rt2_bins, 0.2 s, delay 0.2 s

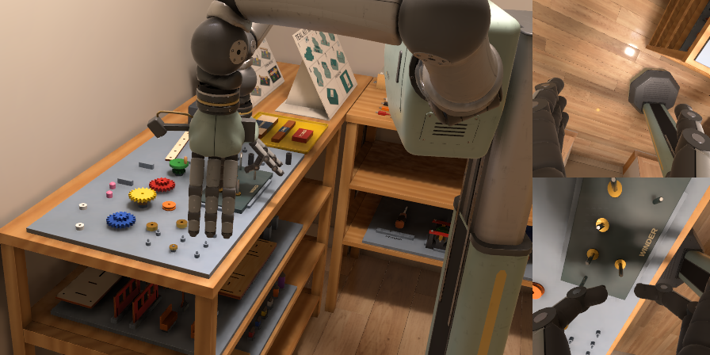R 433 -222 87, -3 0 -100, -99 -15 3, 28, tips 0 -24 129, 23 102 129, 0 22 131, -23 99 132. L 447 392 327, 0 0 -100, 0 -100 0, 126, tips 0 76 145, 23 -74 147, 0 -74 147, -23 -74 147. Base. Camera 387 1302 806, -1 -90 -43, -100 -1 6

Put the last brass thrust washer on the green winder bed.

0 143 159 129 128 128 133 197 128 128 128 128 128 128 128 128 128 128 128 128 128 128 128 128 128 128 0 128 128 128 128 128 128 128 128 128 128 128 128 128 128 128
